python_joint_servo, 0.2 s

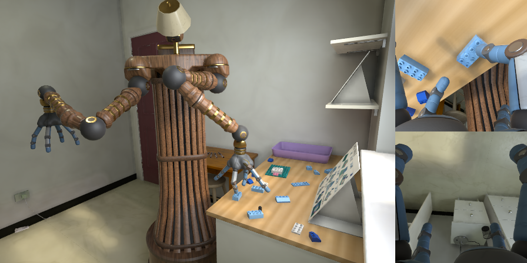R joints 17 64 76 124 -75 -115 -144, 230 -701 286, 0 0 -100, 98 17 0, 195, tips 0 -110 179, 109 0 179, 0 109 179, -109 0 179. L joints -39 98 137 130 -62 -50 43, 444 287 54, 0 0 -100, 78 -63 0, 76, tips 0 48 179, 143 0 160, 0 -47 179, -143 0 160. Torso joints 370. Base. Camera 1487 -11 566, -98 8 -20, 9 100 -4
right.servo_j([0.297, 1.124, 1.319, 2.157, -1.303, -2.012, -2.509])
right.gripper.move(0.195)
right.move_thumb(0.000, -0.110, 0.179)
right.move_index(0.109, 0.000, 0.179)
right.move_middle(0.000, 0.109, 0.179)
right.move_ring(-0.109, 0.000, 0.179)
left.servo_j([-0.683, 1.702, 2.386, 2.266, -1.078, -0.880, 0.751])
left.gripper.move(0.076)
left.move_thumb(0.000, 0.048, 0.179)
left.move_index(0.143, 0.000, 0.160)
left.move_middle(0.000, -0.047, 0.179)
left.move_ring(-0.143, 0.000, 0.160)
torso.move(0.370)
base.move(0.000, 0.000, 0.000)

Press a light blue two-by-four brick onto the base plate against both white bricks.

right.servo_j([0.297, 1.125, 1.317, 2.158, -1.305, -2.013, -2.511])
left.servo_j([-0.750, 1.672, 2.358, 2.234, -1.096, -0.913, 0.943])
left.move_thumb(0.000, 0.047, 0.179)
left.move_index(0.147, 0.000, 0.156)
left.move_middle(0.000, -0.048, 0.179)
left.move_ring(-0.147, 0.000, 0.156)
